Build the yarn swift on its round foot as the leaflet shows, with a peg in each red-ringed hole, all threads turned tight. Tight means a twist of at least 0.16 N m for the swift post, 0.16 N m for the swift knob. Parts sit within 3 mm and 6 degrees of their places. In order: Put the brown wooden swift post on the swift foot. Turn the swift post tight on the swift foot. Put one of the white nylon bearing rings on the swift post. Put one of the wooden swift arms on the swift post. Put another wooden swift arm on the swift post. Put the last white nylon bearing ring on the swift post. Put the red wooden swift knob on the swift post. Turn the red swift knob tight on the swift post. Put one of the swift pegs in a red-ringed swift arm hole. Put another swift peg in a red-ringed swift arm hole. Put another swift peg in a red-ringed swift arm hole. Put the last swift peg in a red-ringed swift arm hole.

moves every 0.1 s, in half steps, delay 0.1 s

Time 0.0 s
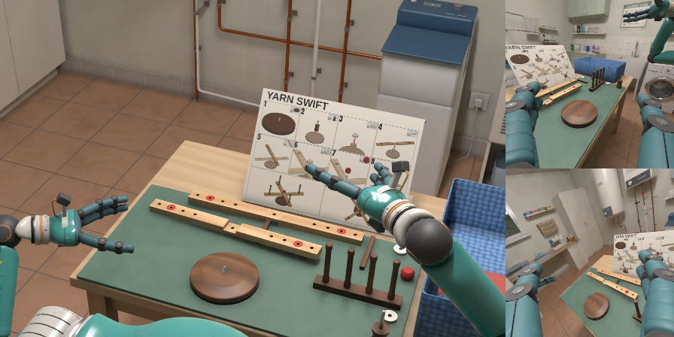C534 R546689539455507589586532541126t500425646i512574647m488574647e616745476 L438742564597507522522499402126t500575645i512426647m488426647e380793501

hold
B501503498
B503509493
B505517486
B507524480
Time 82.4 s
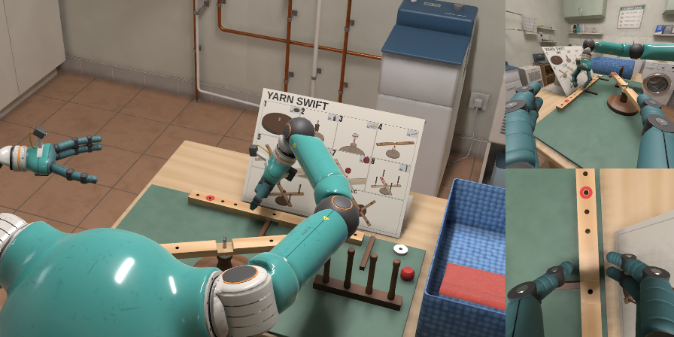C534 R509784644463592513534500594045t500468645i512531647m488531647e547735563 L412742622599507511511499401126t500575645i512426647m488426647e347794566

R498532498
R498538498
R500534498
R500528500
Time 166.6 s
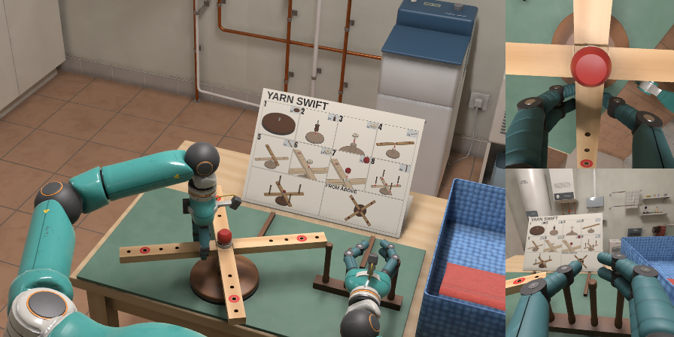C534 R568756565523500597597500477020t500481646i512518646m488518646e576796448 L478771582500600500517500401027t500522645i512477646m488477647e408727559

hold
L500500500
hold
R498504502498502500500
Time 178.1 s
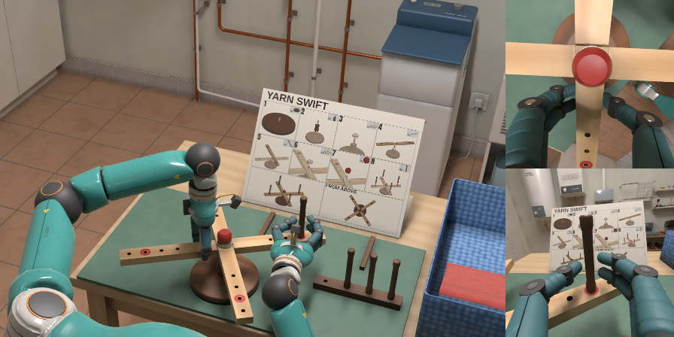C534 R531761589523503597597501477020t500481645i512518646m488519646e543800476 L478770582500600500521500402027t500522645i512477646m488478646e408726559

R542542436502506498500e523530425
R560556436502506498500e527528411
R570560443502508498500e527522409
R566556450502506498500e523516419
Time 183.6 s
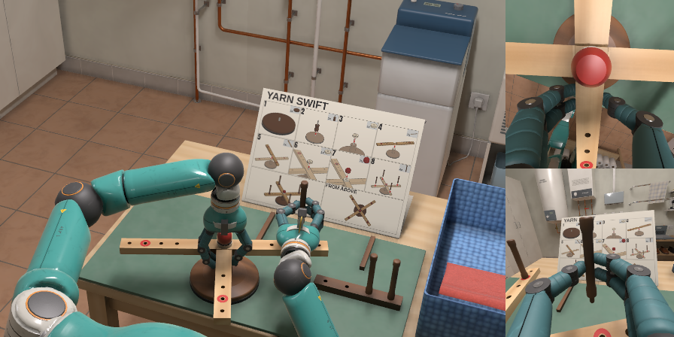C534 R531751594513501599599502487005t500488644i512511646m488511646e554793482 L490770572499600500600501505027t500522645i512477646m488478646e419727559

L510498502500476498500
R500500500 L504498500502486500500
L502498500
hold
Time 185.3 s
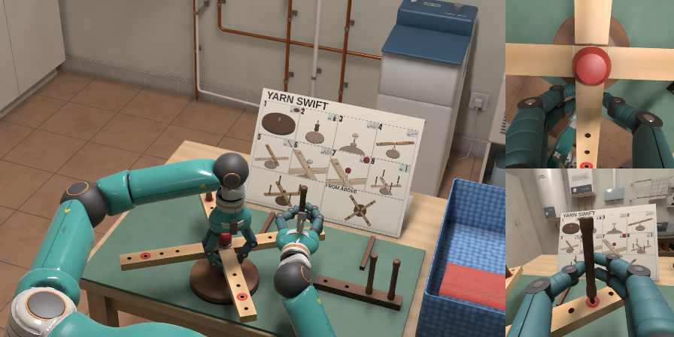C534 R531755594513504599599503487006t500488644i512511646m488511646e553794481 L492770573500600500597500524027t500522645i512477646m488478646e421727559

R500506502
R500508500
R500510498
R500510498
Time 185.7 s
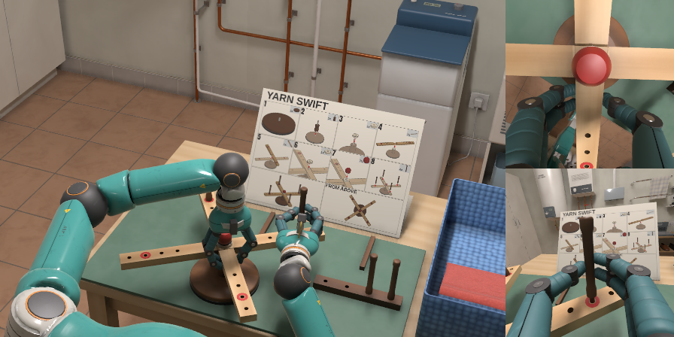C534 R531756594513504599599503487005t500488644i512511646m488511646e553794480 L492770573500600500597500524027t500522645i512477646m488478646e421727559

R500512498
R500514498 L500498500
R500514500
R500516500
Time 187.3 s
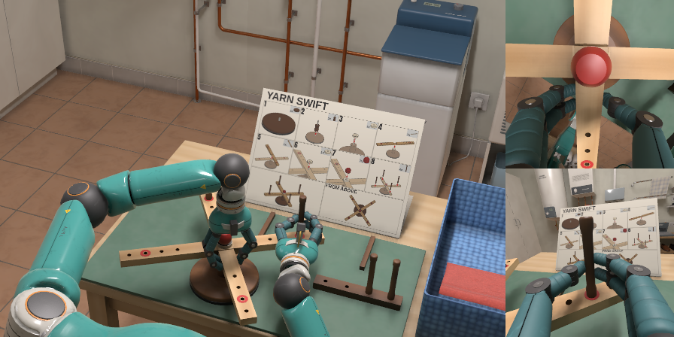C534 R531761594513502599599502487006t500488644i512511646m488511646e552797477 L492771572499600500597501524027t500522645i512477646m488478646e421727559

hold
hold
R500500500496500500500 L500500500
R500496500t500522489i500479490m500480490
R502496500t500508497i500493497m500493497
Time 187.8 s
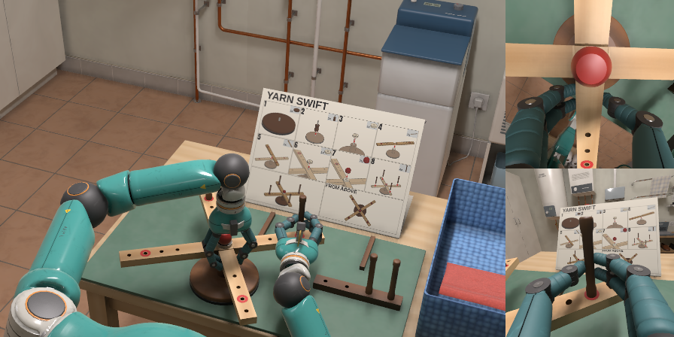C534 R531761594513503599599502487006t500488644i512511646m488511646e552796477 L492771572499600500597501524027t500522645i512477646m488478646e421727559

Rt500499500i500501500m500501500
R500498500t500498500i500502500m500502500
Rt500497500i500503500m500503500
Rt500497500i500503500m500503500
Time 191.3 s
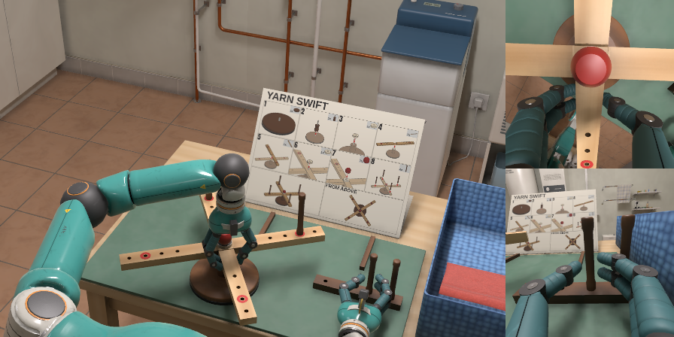C534 R569782568530499595595500470020t500481645i512518647m488518646e561805441 L492771572499600500597501524027t500522645i512477646m488478646e421727559

R506500512
hold
hold
Rt500503500i500496500m500497500
Rt500504500i500495500m500496500
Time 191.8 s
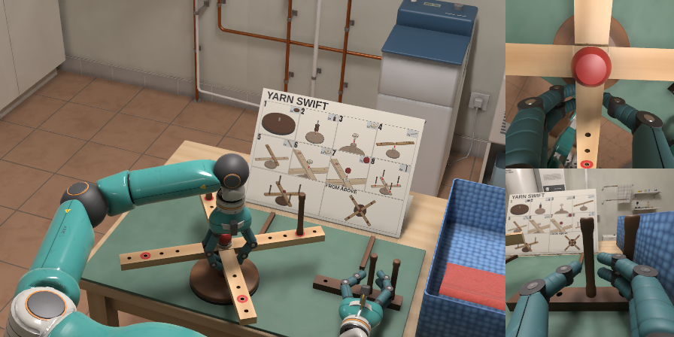C534 R569782570530500595595500470020t500481645i512518647m488518646e561805444 L492771572499600500597501524027t500522645i512477646m488478646e421727559

hold
Rt500504500i500495500m500496500
Rt500504500i500495500m500496500
Rt500504500i500495500m500496500
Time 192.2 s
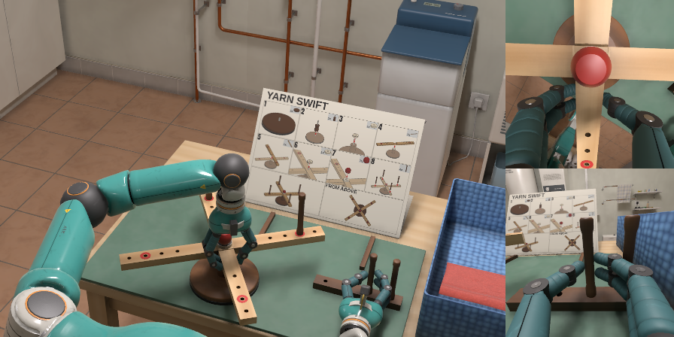C534 R569782570530500595595500470011t500485645i512513647m488514646e561805444 L492771572499600500597501524027t500522645i512477646m488478646e421727559

Rt500499500i500500499m500499500
Rt500512495i500490496m500492497
Rt500524487i500481491m500483492
Rt500533480i500474486m500476487
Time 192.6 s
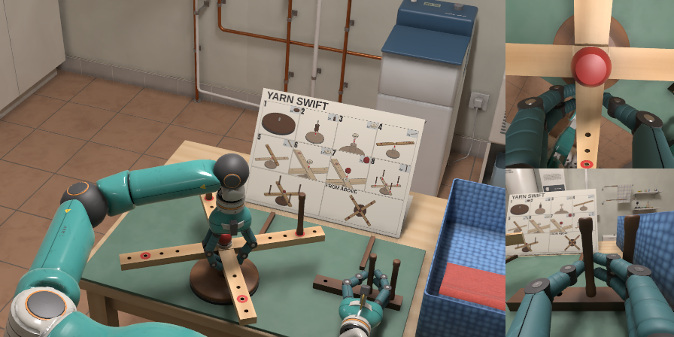C534 R569782570530500595595500470008t500486645i512511646m488512646e561805444 L492771572499600500597501524027t500522645i512477646m488478646e421727559

Rt500531481m500476487
Ri500474486
Rt500529482
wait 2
R498480500e518492507 L504500502500490500500
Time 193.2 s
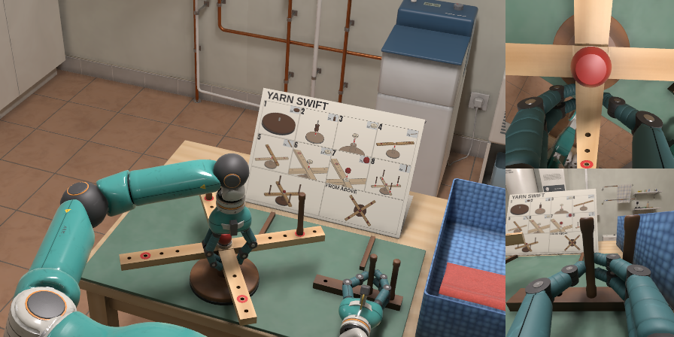C534 R569782570530500595595500470006t500488644i512511646m488511646e561805444 L492771572499600500597501524027t500522645i512477646m488478646e421727559

R498458500 L510500504500478500500
R500438500500496500500 L514500505500466500500t500469484i500529487m500529487
R500424500500492502500 L516500507502458500500
R496412502500488502500e565456526 L516500509502454500500
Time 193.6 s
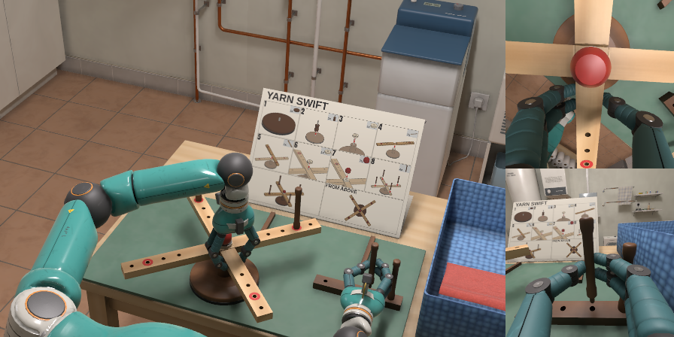C534 R569772570529500596596500471006t500488644i512511646m488511646e567802446 L495771573499600500591501542027t500522645i512478646m488478646e423727559

R488410506500486500500e565450532 L518500511500452500500
R467424515500486500500e542458544 L515500515500450500500
R447444526500486502500e514472553 L513500515502450500500
R431468535500486502500e490486558 L513500517502452500500
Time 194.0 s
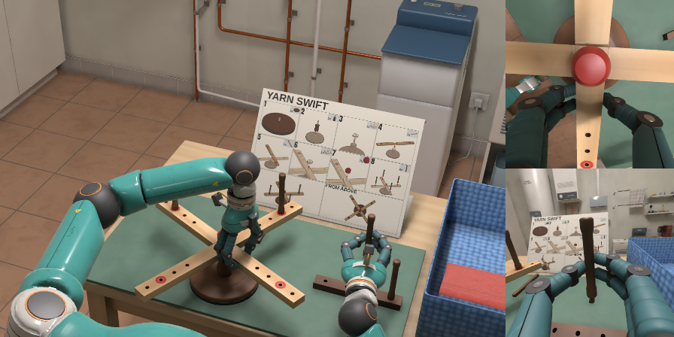C534 R564754573519500598598501481006t500488644i512511646m488511646e578793454 L498771576499600500569501572027t500522645i512478646m488478646e427727559

R422486541500486502500e474498555 L511500518502452500500
R418498541500486502500e466504553 L511500518500450500500
R418500541502488500500e464502551 L509500518500450498500
R427500537500490500500 L507500518502452498500
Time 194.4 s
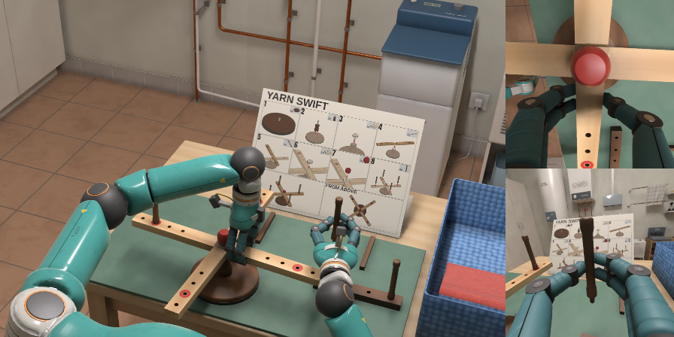C534 R547751581509500600600502491006t500488644i512511646m488511646e574791466 L501771580499600499538501593027t500522645i512478646m488478646e431726558

R437498534500490502500 L505498520502452500500
R451500524 L503500520502454500500
R467502515500496500500 L501500518502458500500
R484500509500496500500 L501498514500468500500
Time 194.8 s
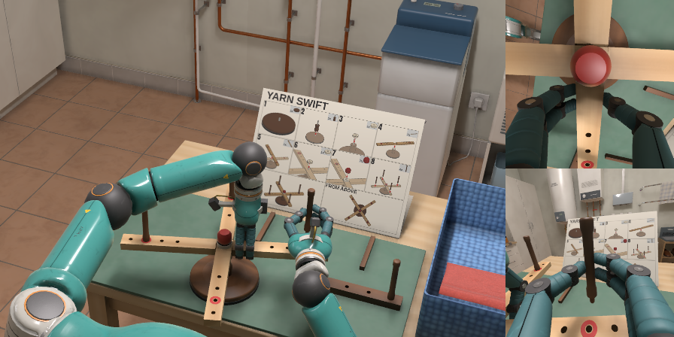C534 R534751587504500600600503496006t500488644i512511646m488511646e566792475 L501771584499600500503500600027t500522645i512478646m488478646e433726558

R494500504 L500500510500476500500
L500500504502488500500
L500500502502496500500
R500500500
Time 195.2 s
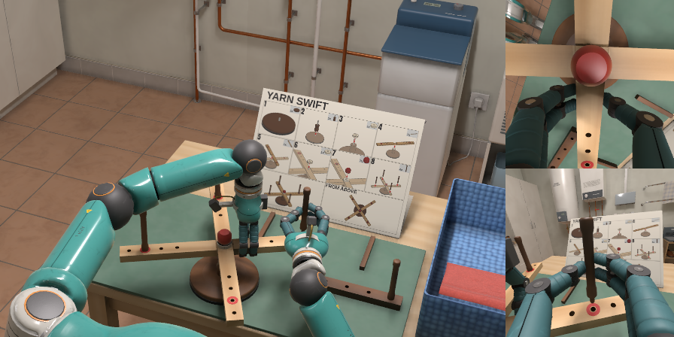C534 R532751588502500600600503498006t500488644i512511646m488511646e565792476 L501771586499600500488500599027t500522645i512478646m488478646e434726558

L500500500500500500500
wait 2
R500502500
R500506498e502500496
R500512498e502502494
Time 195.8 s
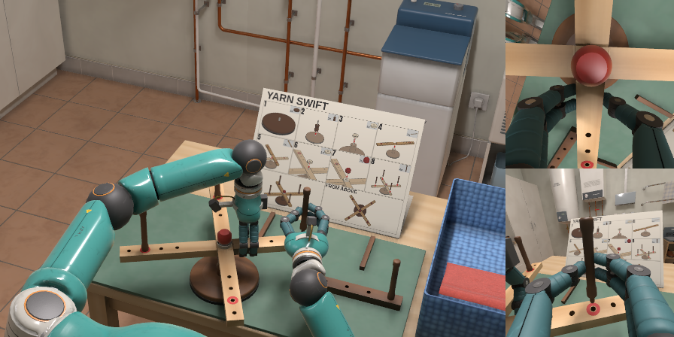C534 R532751588502500600600503498006t500488644i512511646m488511646e565792476 L501771586499600500487500599027t500522645i512478646m488478646e434726558

R500512498e500504492
R502512498e498506494
R502508500e498504496
R500508502t500528483m500475487e496502498
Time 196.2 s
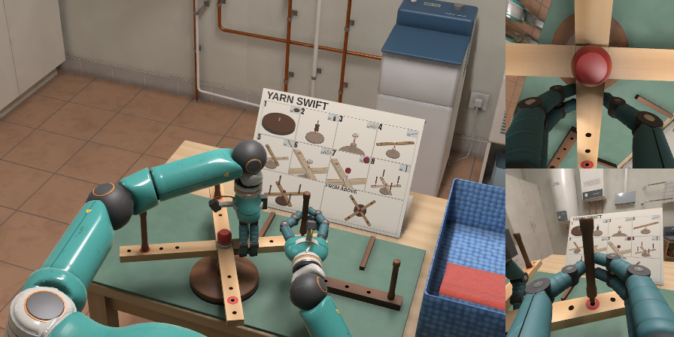C534 R533754588502500600600503498006t500488644i512511646m488511646e565792474 L501771586499600500488500599027t500522645i512478646m488478646e434726558

R500506502e496502500
R500506502e498502500
R500506504e498500500
R500504504e498500500
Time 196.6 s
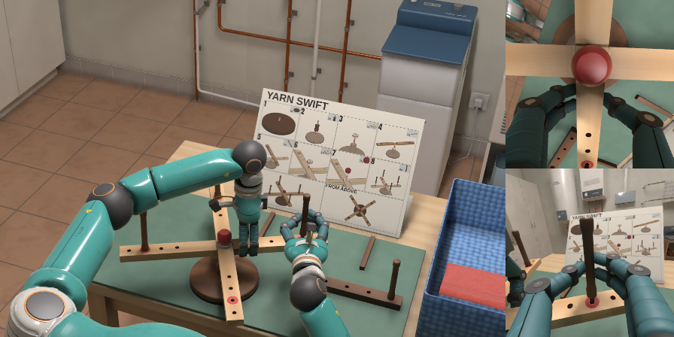C534 R533755588502500600600503498006t500488644i512511646m488511646e564793474 L501771586499600500488500599027t500522645i512478646m488478646e434726558

R500508502e498502498
R500510500e498504498
R500510500500500502500e496504496
R500512498e496504494
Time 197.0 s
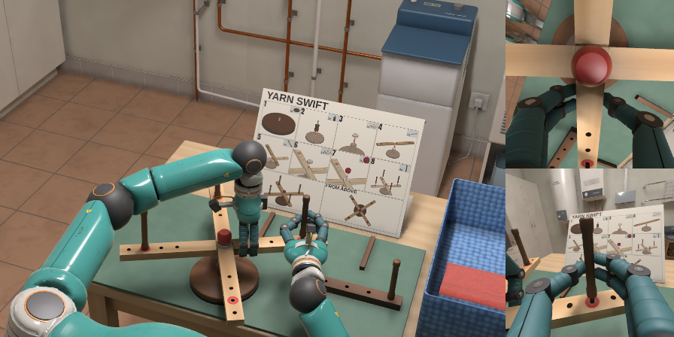C534 R532757589502500600600503498006t500488644i512511646m488511646e564793474 L501771586499600500487500599027t500522645i512478646m488478646e434726558

R500510498
R500514498
R500516500
R500518500
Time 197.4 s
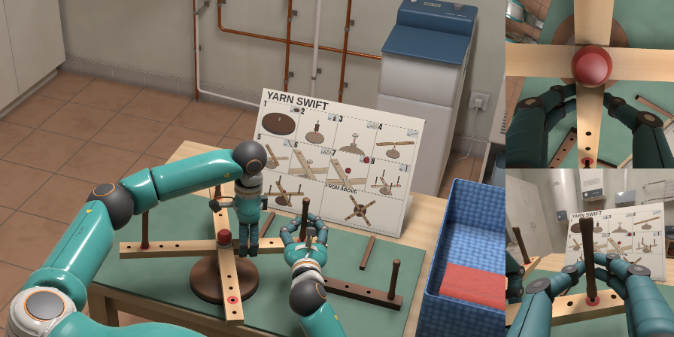C534 R532758588502499600600503498006t500488644i512511646m488511646e563794472 L501771586499600500487500599027t500523645i512478646m488478646e434726557

R502520500
R502522500
R502526502 L502496502
R502528502496502500500
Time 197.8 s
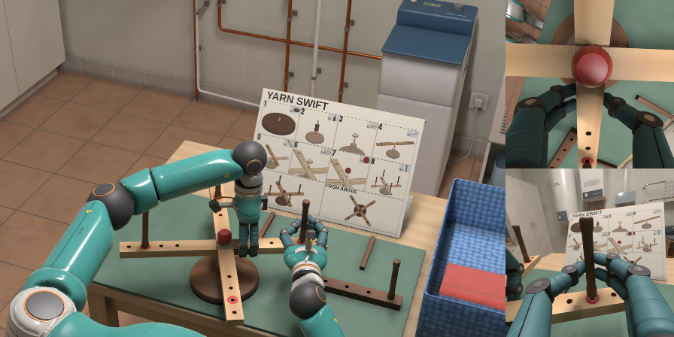C534 R532760588502498600600503498006t500488644i512511646m488511646e563795471 L501771586499600500487500599027t500523645i512478646m488478646e434726557

R500526502
R500526500
R502528500
R500500502500500500500 L500500502500500500500
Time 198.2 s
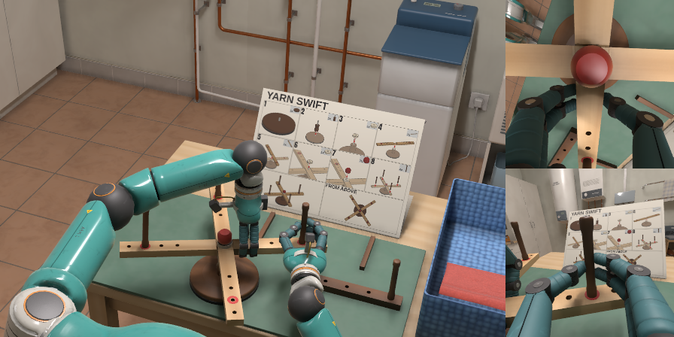C534 R532762588502498600600503498006t500488644i512511646m488511646e562796470 L501771586499600500487500599027t500523645i512478646m488478646e434726557

R500498502498500500500t500530482m500476488
hold
hold
hold
hold
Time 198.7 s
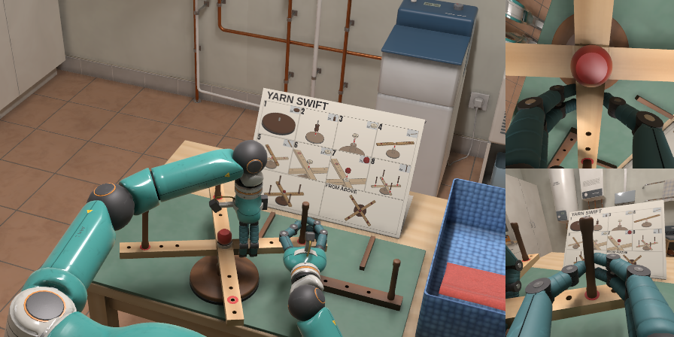C534 R532761588502498600600503498006t500488644i512511646m488511646e561796471 L501771586499600500487500599027t500523645i512478646m488478646e434726557

R502500500496500500500
R502496500t500523487i500480490m500481491
R502496500t500508497i500493498m500493498
Rt500499500i500501500m500501500
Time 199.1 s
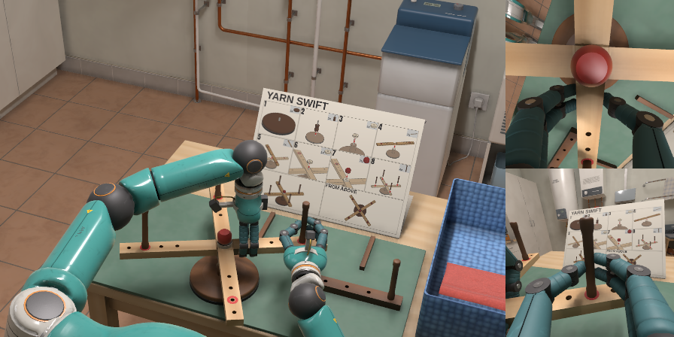C534 R532761588502500600600503498006t500488644i512511646m488512646e562796471 L501771586499600500487500599027t500522645i512478646m488478646e434726557

Rt500498500i500502500m500502500
Rt500498500i500503500m500503500 L500502500
Rt500497500i500503500m500503500
Lt500467484i500528488m500528488
hold
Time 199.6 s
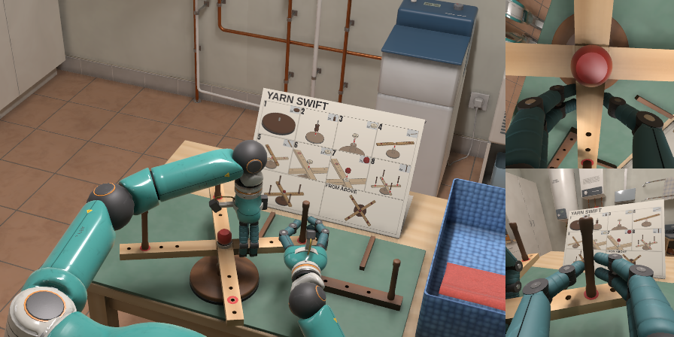C534 R533761588502500600600503498013t500484645i512514647m488515646e562795471 L501771586499600500487500599027t500523645i512478646m488478646e434726557

Ri500503500m500502500
Rt500499500m500502500
Rt500498501m500502500
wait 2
R503502480
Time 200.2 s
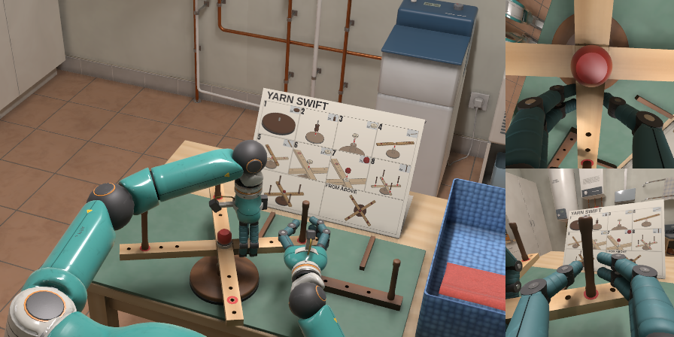C534 R533761588502500600600503498019t500481645i512518647m488518646e562795471 L501771586499600500487500599027t500522645i512478646m488478646e434726557

R510504460500502500500
R528514449500508500500e510518448
R548526446500514500500e508522438
R566534448500520498500e501526432
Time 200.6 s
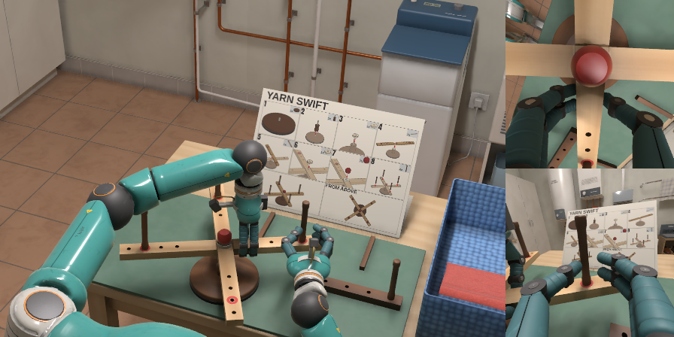C534 R536762581505500600600503495020t500481646i512518647m488518646e564798465 L501771586499600500487500599027t500522645i512478646m488478646e434726557

R576538455500522498500e492524434
R580538459500522498500e490520438
R582542459500524498500e490518440
R580542459500524498500e488516444
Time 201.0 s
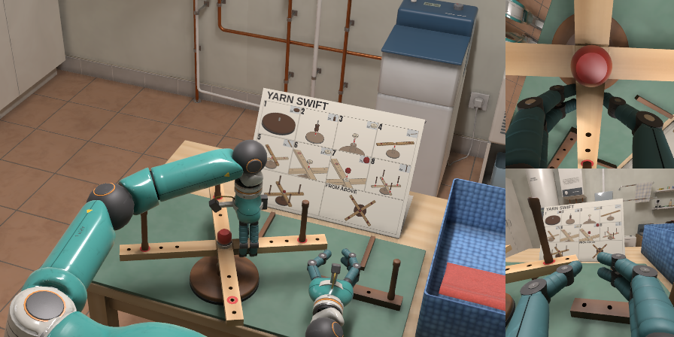C534 R552770571520500598598502480020t500481646i512518647m488518646e563803450 L501771586499600500487500599027t500522645i512478646m488478646e434726557

R578538461500522498500e484514449
R571536465500520500500e484512457
R561532468500518500500e483508465
R547524476500514500500e487506475
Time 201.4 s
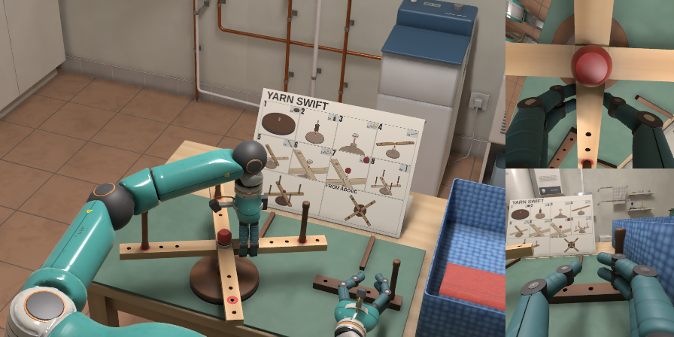C534 R569778562536500593593501464020t500481646i512518647m488518646e561806439 L501771586499600500487500599027t500522645i512478646m488478646e434726557

R533516483500510500500e491504486
R516510493500506500500
hold
R500500500
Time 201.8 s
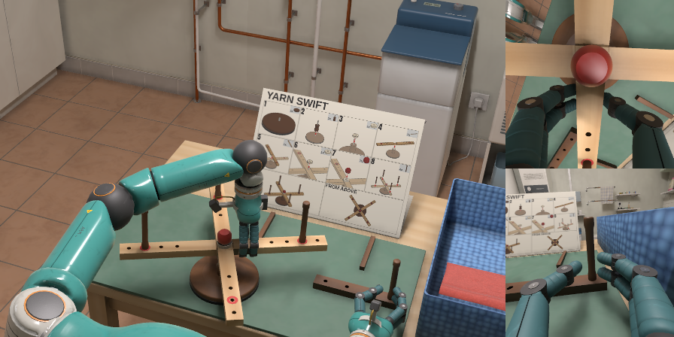C534 R577782558543500590590501457020t500481646i512518647m488518646e559807435 L501771586499600500487500599027t500522645i512478646m488478646e434726557

hold
R502500502
R507500514
R511500524498500498500
R513498527
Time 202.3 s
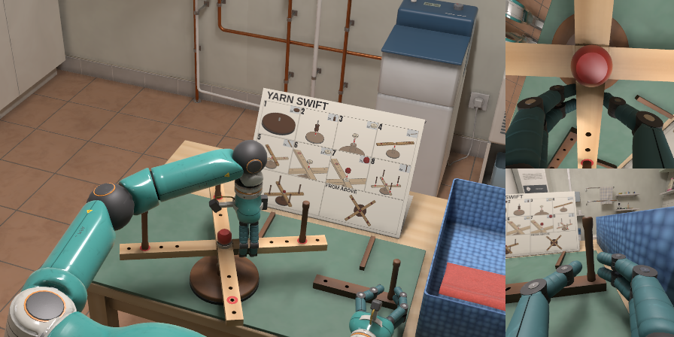C534 R578782559543500590590501457020t500481646i512518647m488518646e559806436 L501771586499600500487500599027t500522645i512478646m488478646e434726557

R513500525
R511500522
R509500518
R506500510
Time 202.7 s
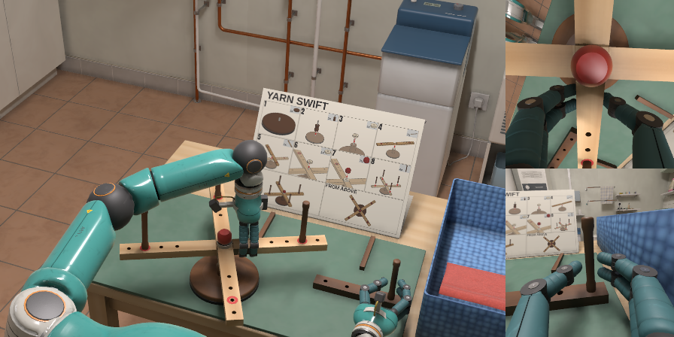C534 R580782565543500590590500457020t500481646i512518647m488518646e561806441 L501771586499600500487500599027t500522645i512478646m488478646e434726557

R502500504
hold
Rt500506500i500495500m500495500
hold
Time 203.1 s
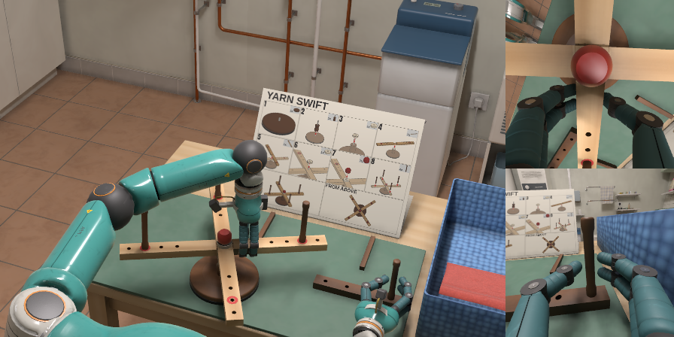C534 R581782566543500590590500457020t500481646i512518647m488518646e561805443 L501771586499600500487500599027t500522645i512478646m488478646e434726557

Rt500506500i500495500
Rt500506500i500494500m500495500
Rt500501500i500497500m500495500
Rt500507497i500494498m500495498
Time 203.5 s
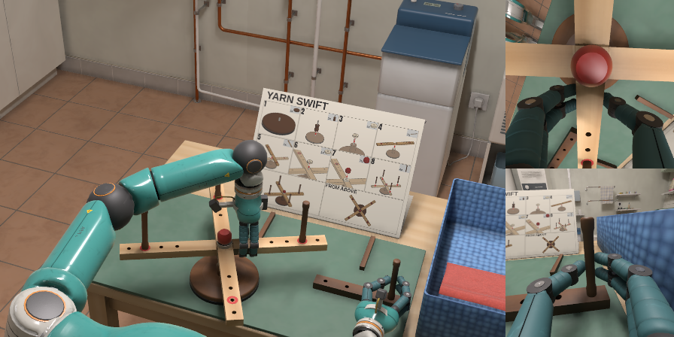C534 R581782566543500590590500457010t500487646i512513647m488514647e561805442 L501771586499600500487500599027t500522645i512478646m488478646e434726557

Rt500520489i500485492m500486493
Rt500531481i500477488m500478489
Rt500533478i500475486m500476487
Rt500532480i500475487
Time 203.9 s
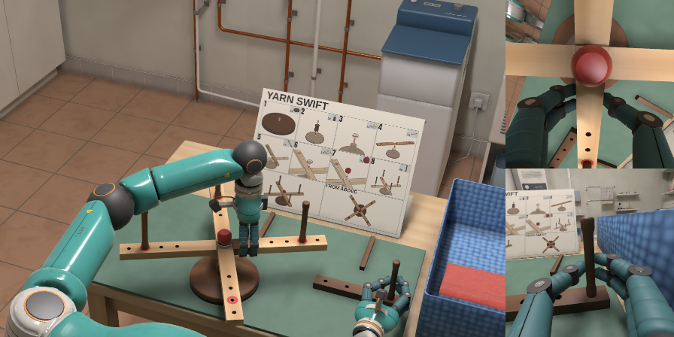C534 R581782566543500590590500457006t500489645i512512646m488512646e561805442 L501771586499600500487500599027t500522645i512478646m488478646e434726557

Rm500476487
Rt500531481
hold
R500490500e512494502 L500502502500494500500
R500472500e522488507 L500502508500484500500
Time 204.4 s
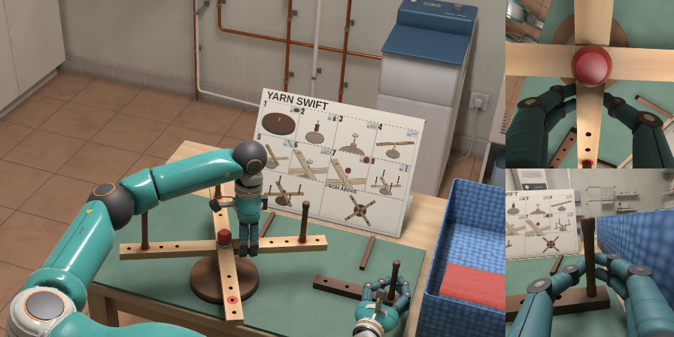C534 R581782566543500590590500457005t500489645i512512646m488512646e561805443 L501771586499600500487500599027t500522645i512478646m488478646e434726557

R498448500500498500500e531482515 L500502512500474500500i500527489
R498430500500496500500e541476520 L497502516502464500500
R498418502500494500500e549468526 L495502518502456500500
R494410504500492500500e551464532 L493500520502452500500
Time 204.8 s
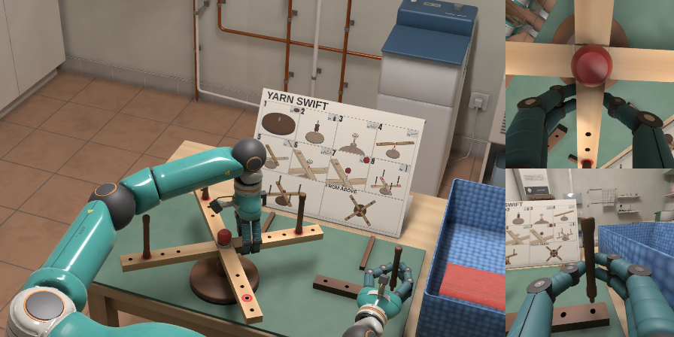C534 R581769566542500591591500458005t500489645i512512646m488512646e567802445 L501771588499600500466500594027t500522645i512478646m488478646e435726557

R478418509500492502500e539468539 L491502520500450500500
R455432516500490502500 L489502518500450498500
R433454523500490500500 L487502518502450498500
R421478529500492500500e472502553 L485502517502450500500
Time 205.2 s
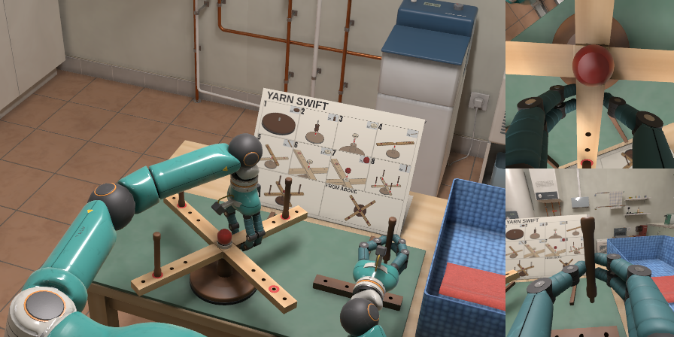C534 R574753569535500594594501465005t500489645i512512646m488512646e575795454 L499771592499600499435500576027t500522645i512478646m488478646e435726557

R417492531500492502500e462506549 L483502515502450500500
R415500531500492502500e458508544 L483502513502450500500
R415502531500492500500e454508544 L482502511502450500500
R415502531500492500500e452506542 L482502511500450500500
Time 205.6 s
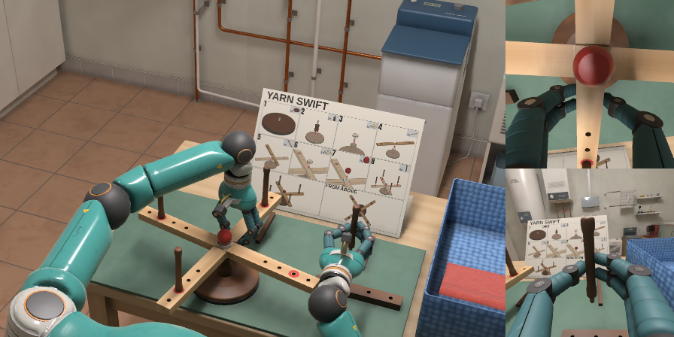C534 R555751575530501595595501470005t500489645i512512646m488512646e567796465 L495771595499600500412500547027t500522645i512478646m488478646e432726558

R417500529500492502500e454504540 L482502509500450500500
R425500525500494502500e457502534 L482502505502454500500
R441502522500494500500e465500527 L484502503502462500500
R457500516e475498517 L488500504500470500500
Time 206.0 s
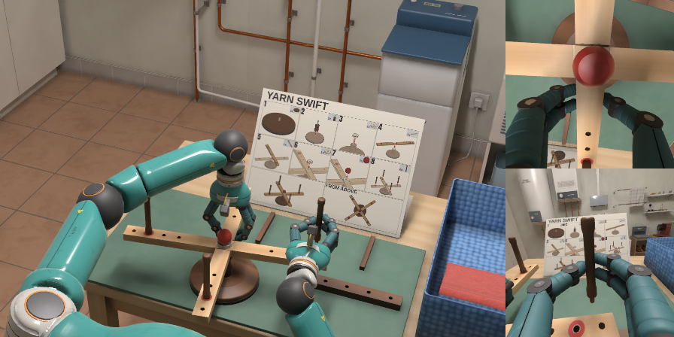C534 R538751581525501597597502475005t500489645i512512646m488512646e557797474 L491771596500600500401500514027t500522645i512478646m488478646e429727558

R476502509500498500500e486500509 L492502502500480502500
R490500504e496500506
R496502502e500500502 L500502502500496500500
hold
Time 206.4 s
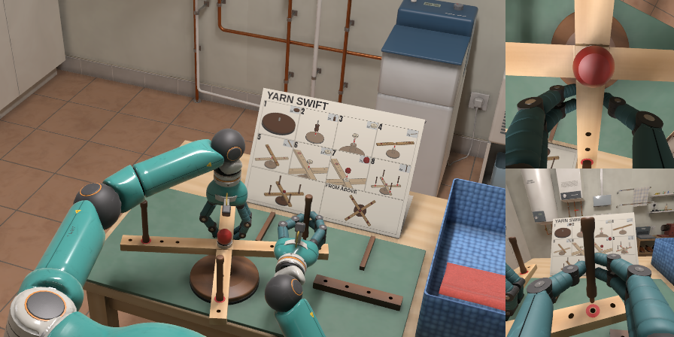C534 R533752582523500597597502477005t500489645i512512646m488512646e553797476 L490771596499600500400499502027t500523645i512478646m488478646e428727559

hold
L500502500
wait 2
R502502500
R502506496500498502500
